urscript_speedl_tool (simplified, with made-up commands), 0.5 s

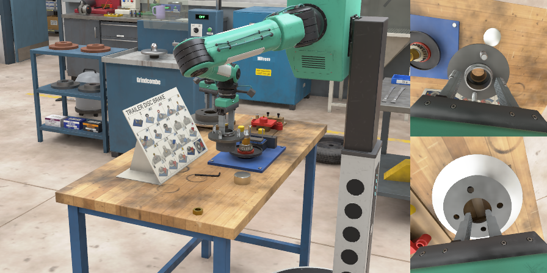R 30 720 2732, 0 100 1, -77 -1 63, 29. L 82 623 2051, -1 100 -1, -46 -1 -89, 67. Base. Camera 806, 0 30 95, 100 0 0

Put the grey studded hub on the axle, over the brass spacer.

right: speedl(in_tool([-0.001, 0.000, 0.000, 0.00, 0.00, 0.00]), a=5)
right: rq_move(189)
left: speedl(in_tool([-0.008, -0.185, -0.061, -0.01, -0.01, -0.05]), a=5)
left: rq_move(48)
set_base([0.000, 0.000, 0.000])
